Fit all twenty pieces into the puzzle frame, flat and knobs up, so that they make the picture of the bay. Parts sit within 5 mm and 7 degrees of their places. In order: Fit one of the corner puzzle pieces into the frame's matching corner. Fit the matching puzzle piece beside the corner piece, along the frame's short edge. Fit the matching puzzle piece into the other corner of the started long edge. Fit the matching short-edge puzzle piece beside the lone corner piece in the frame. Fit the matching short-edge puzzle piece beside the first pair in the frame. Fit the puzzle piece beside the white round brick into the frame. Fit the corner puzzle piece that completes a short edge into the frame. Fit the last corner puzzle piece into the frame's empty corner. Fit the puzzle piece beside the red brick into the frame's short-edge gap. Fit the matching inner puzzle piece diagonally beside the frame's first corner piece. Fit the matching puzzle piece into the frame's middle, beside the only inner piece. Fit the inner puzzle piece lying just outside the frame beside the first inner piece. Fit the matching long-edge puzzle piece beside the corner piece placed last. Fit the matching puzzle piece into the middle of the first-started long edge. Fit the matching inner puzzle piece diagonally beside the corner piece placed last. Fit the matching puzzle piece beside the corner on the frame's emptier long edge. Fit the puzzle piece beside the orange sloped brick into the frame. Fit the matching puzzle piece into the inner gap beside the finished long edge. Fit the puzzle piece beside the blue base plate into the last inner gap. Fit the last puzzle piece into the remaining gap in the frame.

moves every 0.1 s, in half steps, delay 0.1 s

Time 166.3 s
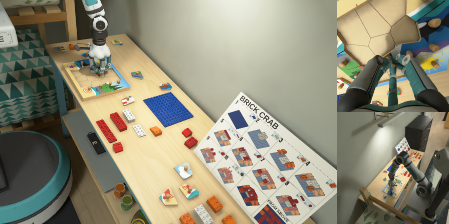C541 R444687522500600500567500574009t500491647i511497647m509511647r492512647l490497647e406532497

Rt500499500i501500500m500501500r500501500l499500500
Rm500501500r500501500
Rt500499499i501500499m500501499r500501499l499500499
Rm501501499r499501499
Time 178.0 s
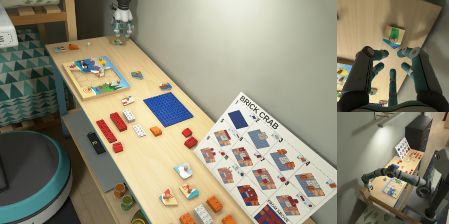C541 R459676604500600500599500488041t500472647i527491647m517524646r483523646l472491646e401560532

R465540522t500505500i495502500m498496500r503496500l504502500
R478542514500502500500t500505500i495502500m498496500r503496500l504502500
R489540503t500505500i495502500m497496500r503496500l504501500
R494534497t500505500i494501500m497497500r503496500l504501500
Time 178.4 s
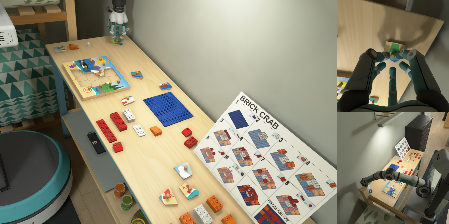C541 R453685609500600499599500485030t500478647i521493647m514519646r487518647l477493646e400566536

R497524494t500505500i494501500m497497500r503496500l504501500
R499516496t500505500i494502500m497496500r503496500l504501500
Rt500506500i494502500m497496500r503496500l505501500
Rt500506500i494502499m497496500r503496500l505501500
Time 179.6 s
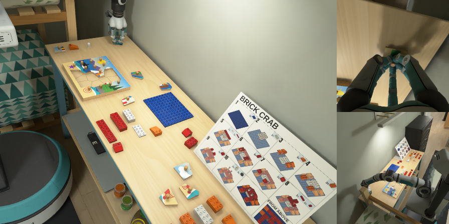C541 R453690609500600499599500485010t500489647i511497647m508511647r491512647l488496647e400569536

Ri487504493r509488492
R499498496
hold
hold
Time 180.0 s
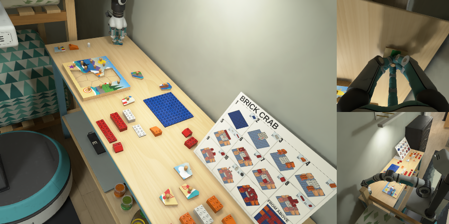C541 R453689609500600499599500485009t500490648i510497647m507511647r491512648l488496646e400569536

hold
R497482494
R497462494
R498442490503498500500
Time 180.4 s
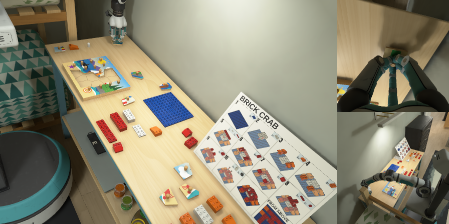C541 R453685609500600500599500485009t500490648i510497647m507511647r491512648l488496646e400566536

R498434479501494501500
R495438453500482500500
R492454425500468500500
R491474400500456500500
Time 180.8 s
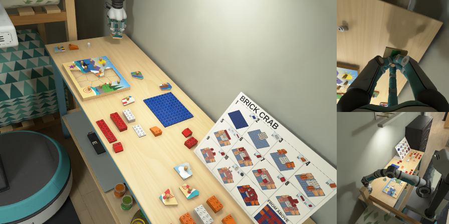C541 R452674603500600500600500495009t500491648i510497647m507511647r491512648l488496647e398555532

R490490381500448500500t500511494i486504492m492488492r510487491l513503493
R487498373499446501500t500512493i484505491m491487491r511486490l514504492
R488498371499444501500t500513493i483505490m490486490r512485489l515504491
R488498371500444500500i483505489
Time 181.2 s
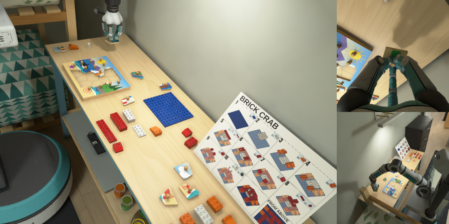C541 R450672578500600500595500532008t500491647i510497648m507511647r491511648l488497647e397539521

R488498371500444500500
R488498371499444501500l515504490
R488498371499442501500
R488500371497442500500
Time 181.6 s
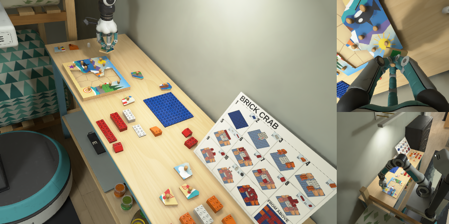C541 R447671551500600501573500568008t500491648i510498648m507511647r491511648l488497646e397528508

R488500371497444500500
R488498371500444500500
R487498376500444500500
R488500391499452501500
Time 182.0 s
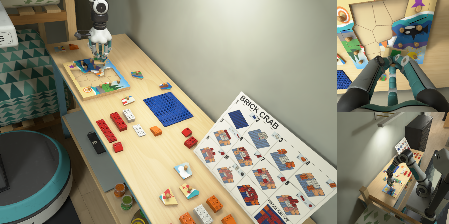C541 R444670523501600501539499592008t500491648i510498648m507511647r491511648l488497646e396522495

R492500414499462501500
R496502443499474501500
R498502470500486500500
R498502487
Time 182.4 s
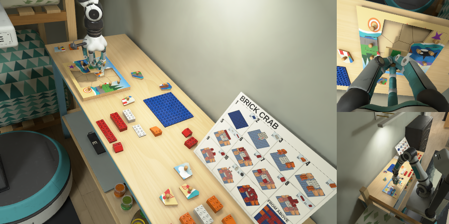C541 R442670508500600500516500599008t500491648i510498647m507511647r491511648l488497646e396519486

hold
R500502497499500501500
hold
R501502496500500500500
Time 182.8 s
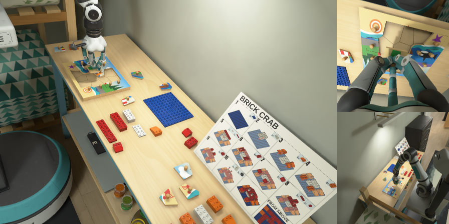C541 R442670507500600500515500599008t500491648i510498647m507511647r492511648l488497646e396519485

hold
R499502496
R491506489
R483514478
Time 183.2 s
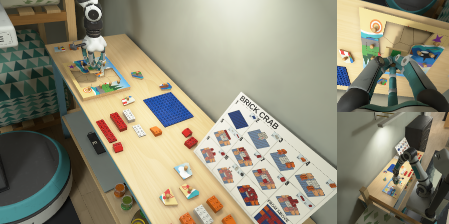C541 R442670507500600500515500599008t500491648i510498647m507511647r491511648l488497646e396519485

R471526467
R464538460
R467544462
R476546474
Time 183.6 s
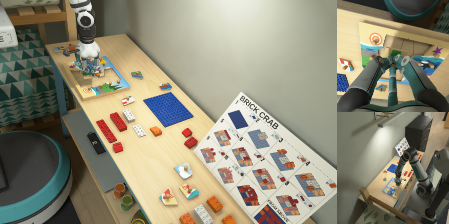C541 R436676500500600500515500599008t500491648i510498647m507511647r492511648l488497646e398520484

R487542485r513486489l514505492
R497534492
R500526494
R500520497
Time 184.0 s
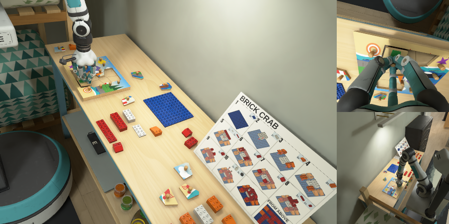C541 R433684498500600499515501599008t500491648i510498647m507511647r492512648l488497646e404524484

R500512494501498501500
R500508492
R498506490
R500504492500498500500
